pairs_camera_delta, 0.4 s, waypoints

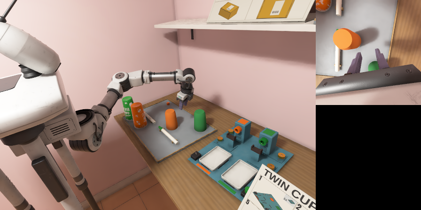R 156 4 1110, -4 72 70, 64 -52 57, 38. Base. Camera 1508, -15 -87 -48

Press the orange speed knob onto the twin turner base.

position x=-39 y=-38 z=+139 rotation rx=+6.3 ry=+13.1 rz=+13.1 | base forward=+0 left=+0 turn_left=+0.0
